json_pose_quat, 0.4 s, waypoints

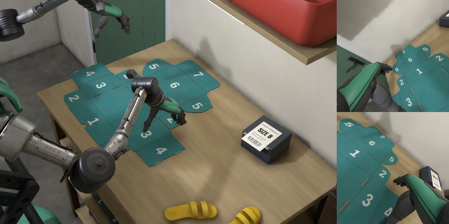R 562 -209 872, -17 0 -99, 99 -1 -17, 96, tips 15 -18 120, 21 106 124, 4 107 125, -13 109 121, -28 106 101. L 566 88 1058, -7 0 -100, -100 0 7, 96, tips 15 18 120, 21 -107 123, 4 -108 124, -13 -108 121, -28 -105 102. Base. Camera -81 -1133 1978, 43 59 -68, 81 -58 0
{"right": {"position": [0.562, -0.209, 0.872], "rotation": [0.062, -0.707, -0.702, 0.059], "gripper": 0.096, "thumb": [0.015, -0.018, 0.120], "index": [0.021, 0.106, 0.124], "middle": [0.004, 0.107, 0.125], "ring": [-0.013, 0.109, 0.121], "little": [-0.028, 0.106, 0.101]}, "left": {"position": [0.566, 0.088, 1.058], "rotation": [0.023, 0.705, -0.708, -0.024], "gripper": 0.096, "thumb": [0.015, 0.018, 0.120], "index": [0.021, -0.107, 0.123], "middle": [0.004, -0.108, 0.124], "ring": [-0.013, -0.108, 0.121], "little": [-0.028, -0.105, 0.102]}, "base": [0.000, 0.000, 0.000]}

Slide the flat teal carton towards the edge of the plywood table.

{"right": {"position": [0.562, -0.209, 0.873], "thumb": [0.015, -0.012, 0.123], "middle": [0.004, 0.106, 0.126], "ring": [-0.013, 0.107, 0.122], "little": [-0.028, 0.105, 0.102]}, "left": {"position": [0.568, 0.144, 0.980], "rotation": [0.038, 0.704, -0.709, -0.040], "thumb": [0.015, 0.005, 0.124], "index": [0.021, -0.102, 0.125], "middle": [0.004, -0.105, 0.125], "ring": [-0.013, -0.107, 0.122], "little": [-0.028, -0.105, 0.101]}}
